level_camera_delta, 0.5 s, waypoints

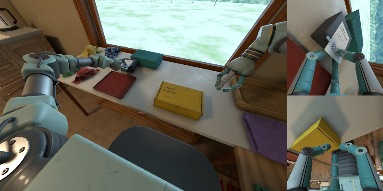R 396 343 355, -33 92 -21, 7 -19 -98, 28, tips 0 -22 147, 19 11 146, -19 11 146. L -158 445 716, 47 57 68, 17 -81 56, 18, tips 0 15 147, 15 -9 147, -16 -9 147. Base. Head 23 49. Camera 521, 0 75 66, 100 0 0

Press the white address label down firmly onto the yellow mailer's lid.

R500500500500500500501t500500500i500500500m501499500 L500493502500500500484t500495499i491505499m504503499 B500500500 E500500
